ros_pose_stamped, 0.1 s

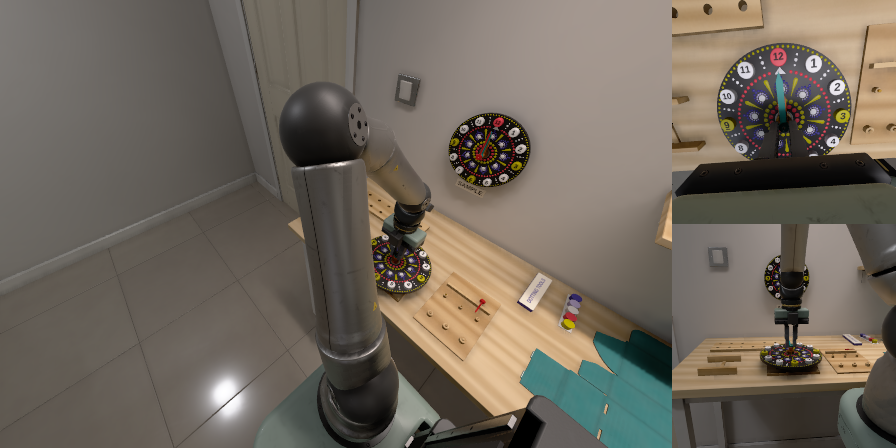R 214 -340 79, 0 0 -100, -100 -3 0, 14. Base. Camera -6 97 672, 53 -46 -72, -66 -76 0
pose: {position: {x: 0.2140, y: -0.3396, z: 0.0786}, orientation: {x: 0.718, y: -0.696, z: 0.000, w: 0.001}}
gripper: {position: 0.0137}
base: {forward: 0.0000, left: 0.0000, turn_left: 0.000}

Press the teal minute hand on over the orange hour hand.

pose: {position: {x: 0.2139, y: -0.3396, z: 0.0815}, orientation: {x: 0.718, y: -0.696, z: 0.001, w: 0.000}}
gripper: {position: 0.0000}
